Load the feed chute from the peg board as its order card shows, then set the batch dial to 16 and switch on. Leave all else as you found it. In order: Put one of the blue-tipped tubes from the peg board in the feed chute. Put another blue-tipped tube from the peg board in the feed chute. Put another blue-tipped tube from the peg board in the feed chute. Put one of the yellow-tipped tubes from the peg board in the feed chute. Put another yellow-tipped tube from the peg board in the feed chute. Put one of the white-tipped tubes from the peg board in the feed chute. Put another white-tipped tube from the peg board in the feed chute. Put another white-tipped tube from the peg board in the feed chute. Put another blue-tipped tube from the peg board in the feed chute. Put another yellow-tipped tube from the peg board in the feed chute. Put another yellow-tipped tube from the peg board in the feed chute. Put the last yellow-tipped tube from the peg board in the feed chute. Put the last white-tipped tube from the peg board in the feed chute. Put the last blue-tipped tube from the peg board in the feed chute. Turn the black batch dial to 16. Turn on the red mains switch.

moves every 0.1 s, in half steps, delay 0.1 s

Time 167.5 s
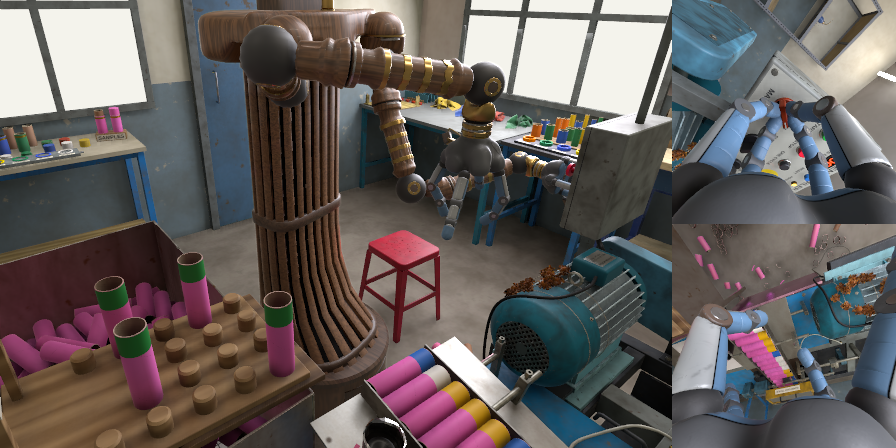C527 R573608476501600500588499453070t500455679i646500657m500545679r356500660e469524467 L711635585559500420580487559008t500515677i514497677m501487676r486505676e568655627

hold
Lt500488493i482507489m498516490r517493490
L492498506t500499499i498501499m500502499r502499499e502504509
L492498508t500501500i501500500m500499500r499500500e499508518
L491498512t500501500i501500500m500498500r499499500e499508520
L482498522500500502500t500501499i501500499m499498499r498498499
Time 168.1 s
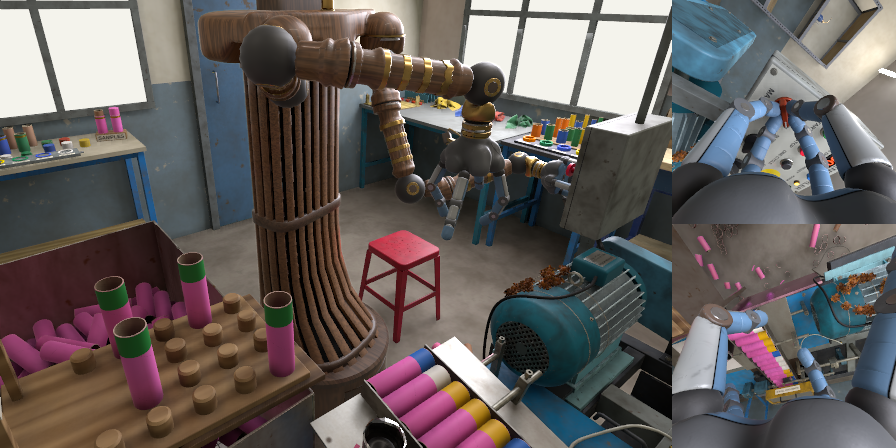C527 R573608476501600500588499453070t500455679i646500657m500545679r356500660e469524467 L711635585559500420580486559012t500517678i516496678m502486677r485506677e567656630

L474498537497500505500t500501499i502501499m499498499r498499499
L464498551494500509500t500508500i509502500m499491501r491497501
L456500561492502508500t500512501i513502501m499487502r487497502
L452500566492502508500i511502502m499488502r488497502e466522553
L455500565491500510500t500506501m499492502r492498502e465520555
